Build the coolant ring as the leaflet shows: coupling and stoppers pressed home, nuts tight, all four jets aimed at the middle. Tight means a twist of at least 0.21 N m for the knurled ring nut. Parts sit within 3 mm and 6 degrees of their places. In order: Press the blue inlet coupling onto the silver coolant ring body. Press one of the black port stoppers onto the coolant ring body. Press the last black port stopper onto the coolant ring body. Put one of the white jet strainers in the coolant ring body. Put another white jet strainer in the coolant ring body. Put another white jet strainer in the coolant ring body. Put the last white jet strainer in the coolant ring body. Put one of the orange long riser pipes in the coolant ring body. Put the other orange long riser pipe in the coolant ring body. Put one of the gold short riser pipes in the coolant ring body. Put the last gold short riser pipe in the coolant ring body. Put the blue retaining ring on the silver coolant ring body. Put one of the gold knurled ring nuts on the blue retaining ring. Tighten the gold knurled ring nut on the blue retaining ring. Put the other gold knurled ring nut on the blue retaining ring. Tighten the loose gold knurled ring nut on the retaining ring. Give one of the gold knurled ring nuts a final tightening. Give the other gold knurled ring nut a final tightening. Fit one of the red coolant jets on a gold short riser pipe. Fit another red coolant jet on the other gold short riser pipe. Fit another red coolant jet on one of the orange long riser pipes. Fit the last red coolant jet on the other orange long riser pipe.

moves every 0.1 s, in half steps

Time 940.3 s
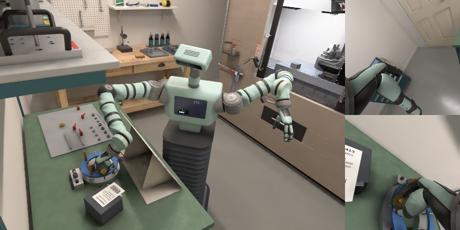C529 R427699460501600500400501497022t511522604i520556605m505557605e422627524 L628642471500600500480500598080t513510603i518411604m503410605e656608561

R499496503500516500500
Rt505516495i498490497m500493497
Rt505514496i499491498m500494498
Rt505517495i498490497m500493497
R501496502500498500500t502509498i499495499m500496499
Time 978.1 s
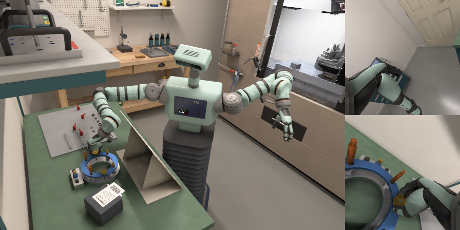C529 R408698493501600499400501494022t513522604i520557605m505557605e401649564 L627642472500600500480500598080t513510603i518411604m503410605e656608561

R503496501500492500500t501506499i499496499m500497499
R503496501500484500500t500499500i500501500m500501500
R503496501500470500500t500499500i500501500m500501500
R503498501500440500500t500498500i500502500m500502500
R501498502500412500500t500498500i500502500m500502500
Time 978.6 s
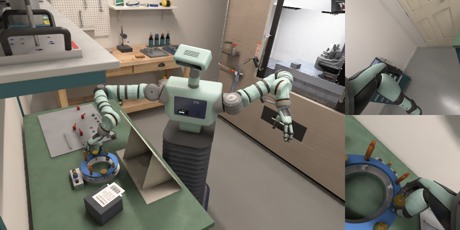C529 R408699493501600500409501459027t513520604i520559605m504560605e401648570 L627642471500600500480500598080t513510603i518411604m503410605e656608561

R502496504500400500500t500494500i500505500m500504500
R502494504497398499500m501505500
R501496502499398498500t500496500
R499496503499400498500m501501500
R498496501497408499500
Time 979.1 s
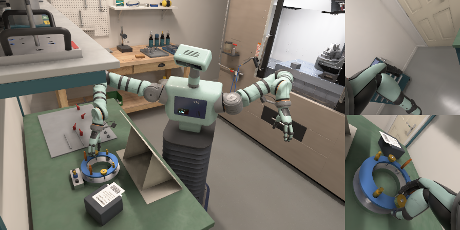C529 R408698494501600502481502402037t513515604i520564605m505564605e403630585 L628642472500600500480500598080t513510603i518411604m503410605e656608561

R496496500497414499500
R496496500499412498500
R497496499499406498500
R501496502498400496500
R501496502498396496500
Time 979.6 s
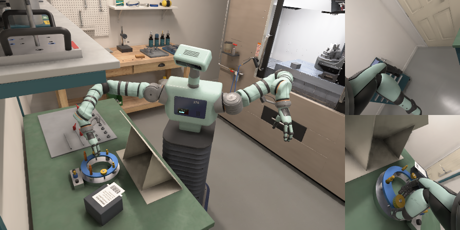C529 R407698494500600500564500423037t513515604i520564605m506564605e401643582 L627642472500600500480500598080t513510603i518411604m503410605e656608561

R503498501499408498500
R503498501500432500500
R503496501503458501500
R504496503503482501500
hold
